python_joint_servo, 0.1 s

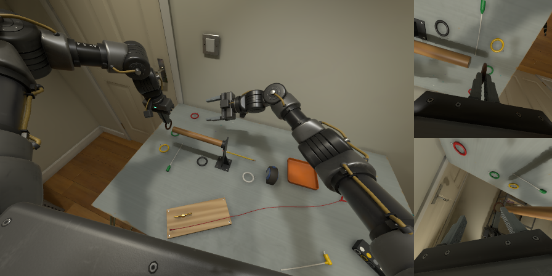R joints 67 2 -51 50 -58 8 -1, 659 125 211, 9 90 -42, -81 -17 -56, 77. L joints 111 38 -124 97 -59 10 142, 581 307 182, 14 -8 -99, 12 99 -6, 7. Torso joints 758. Camera 126 16 650, 63 14 -76, 22 -98 0
right.servo_j([1.174, 0.029, -0.899, 0.881, -1.016, 0.147, -0.015])
right.gripper.move(0.077)
left.servo_j([1.942, 0.664, -2.168, 1.692, -1.034, 0.167, 2.475])
left.gripper.move(0.007)
torso.move(0.758)

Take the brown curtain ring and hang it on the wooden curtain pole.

right.servo_j([1.175, 0.029, -0.899, 0.880, -1.017, 0.150, -0.016])
left.servo_j([1.928, 0.623, -2.149, 1.673, -1.133, 0.205, 2.455])
left.gripper.move(0.000)
